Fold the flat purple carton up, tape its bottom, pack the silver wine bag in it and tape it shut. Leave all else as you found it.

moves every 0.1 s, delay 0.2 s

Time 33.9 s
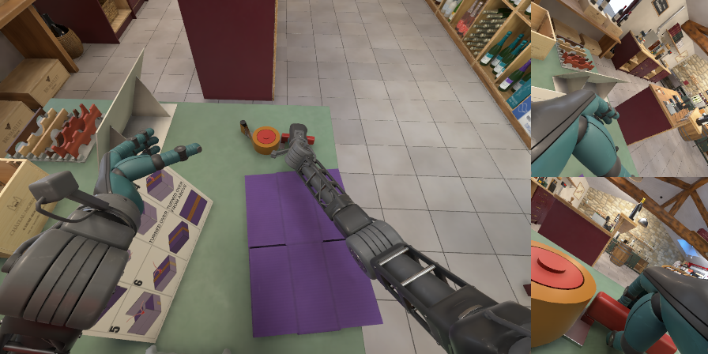C557 R525683409504590543511456589017t515526623i521558625m505558625r488560621e559629286 L460572313557522579581469450096t515512623i521394624m504394625r487393622e405618221 E475558

R519507496500500499500
R527507495
R536507494500499499500t500538483e527507493
R541507493e533507491
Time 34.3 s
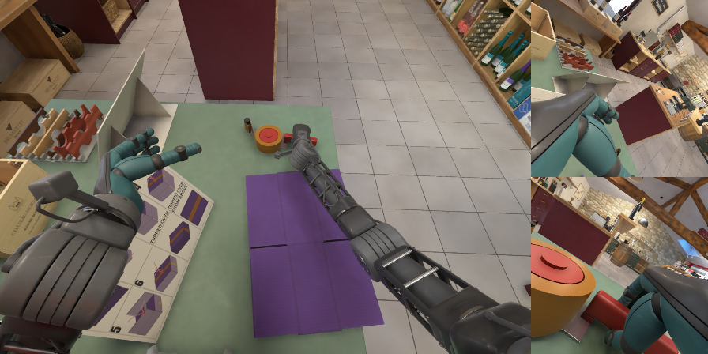C557 R529683409504590543510456589017t518526624i521559625m505557625r488558621e561630285 L460572313557522579581470450096t515512623i521394624m504394625r487393622e405618221 E475558

R544507493500498498500
R545507492
R546507492500498499500
R546508492500498499500t497537483i499475488r500499500
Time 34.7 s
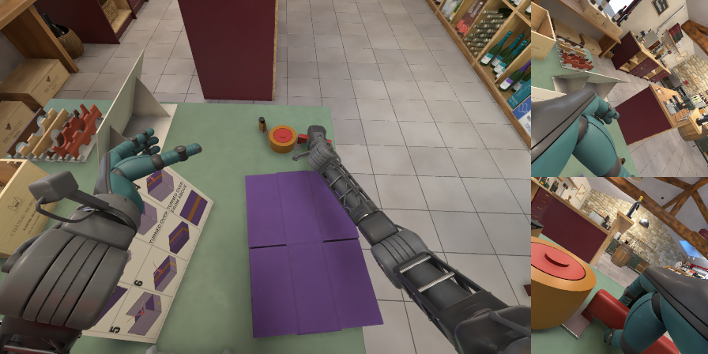C557 R547684407503590544508456590016t519527623i521559625m505557625r488557620e577633281 L460572313557522579581469450096t515512623i521394624m504394625r487393622e405618221 E475558

R546508492
R546508492500498498500
R545508492t496537484i499474488r500498499
R543508492500498499500
